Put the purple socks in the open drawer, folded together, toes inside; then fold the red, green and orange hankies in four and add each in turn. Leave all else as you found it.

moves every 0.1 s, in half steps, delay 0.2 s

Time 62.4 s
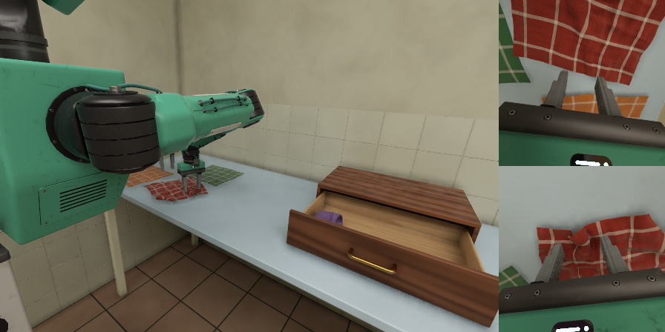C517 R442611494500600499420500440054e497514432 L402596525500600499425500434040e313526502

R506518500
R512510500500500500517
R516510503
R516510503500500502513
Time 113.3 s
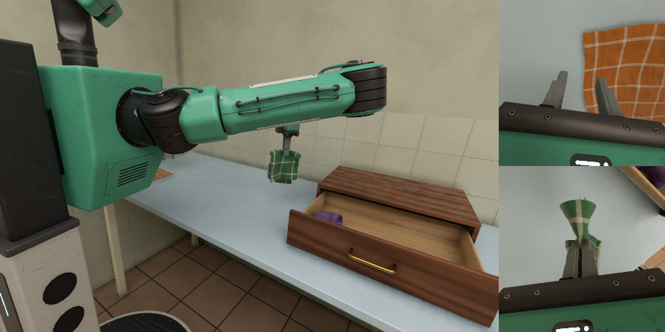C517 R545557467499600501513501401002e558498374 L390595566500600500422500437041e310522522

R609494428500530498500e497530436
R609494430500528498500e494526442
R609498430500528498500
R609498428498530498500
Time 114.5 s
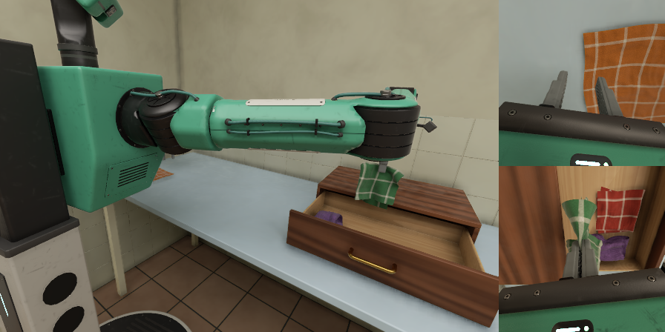C517 R617557419499600500450499413002e555511349 L390595566500600500422500437041e310522522

R557578464500516498500
R523608481
R491608482
R467588463
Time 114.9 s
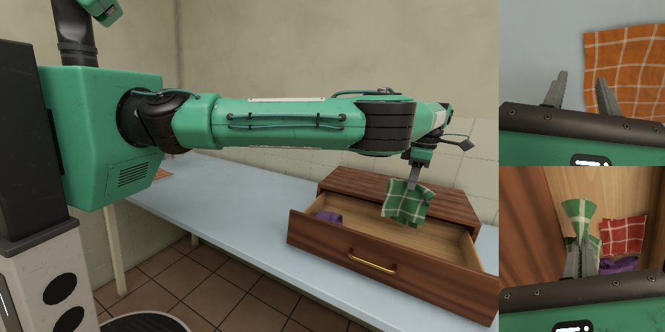C517 R627572412499600500442499418002e556511352 L390595566500600500422500437041e310522522

R456564444
R453550436
R453548436
R453550436
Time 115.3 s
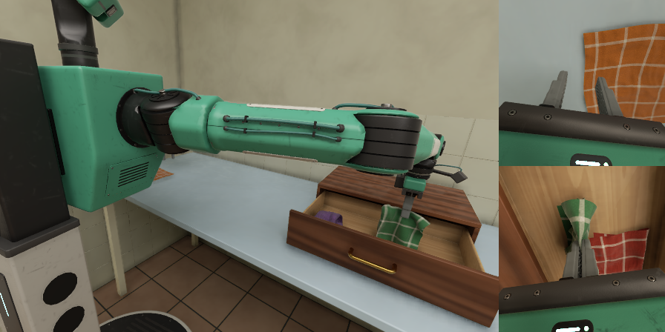C517 R619588402500600500442500418002e552518339 L390595566500600500422500437041e310522522

R453552436
R455550436
R460544444
R468532457500500500516
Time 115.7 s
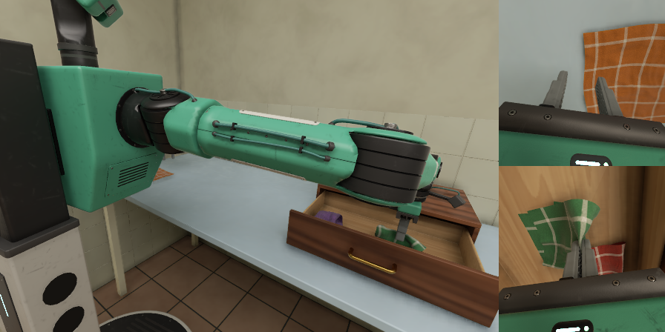C517 R610599389500600500442500418002e545523326 L390595566500600500422500437041e310522522

R477518473
R489506486500500500513e490508488
R492498492e494510494
R492494492
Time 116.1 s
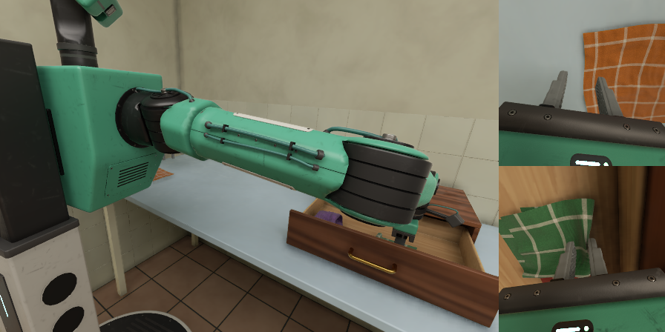C517 R605604383500600500443500418028e541525320 L390596566500600500422500437041e310522522

R494484494
R496472494500500500503
R496446500
R496422506500500500506
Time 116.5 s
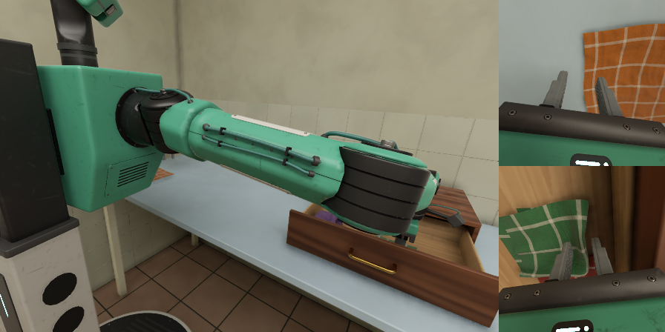C517 R605601381500600500443500418031e539526318 L390595566500600500422500437041e310522522

R497404518e504502506
R499394532500500500505
R500394542
R500402542
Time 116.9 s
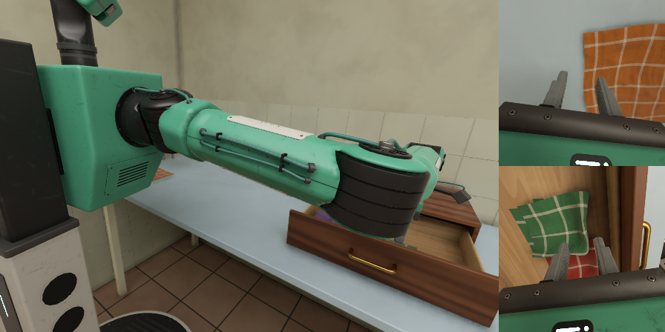C517 R605583385500600500442500418042e539526319 L390595566500600500422500437041e310522522

R501420534
R499442524
R498466512
R498484504500500500503
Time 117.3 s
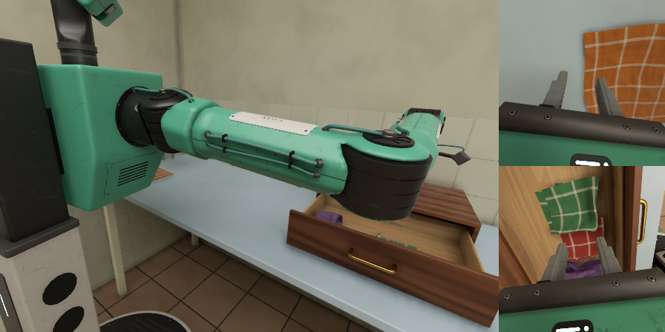C517 R605567393500600500442500418042e543523324 L390596566500600500422500437041e310522522

hold
hold
hold
hold
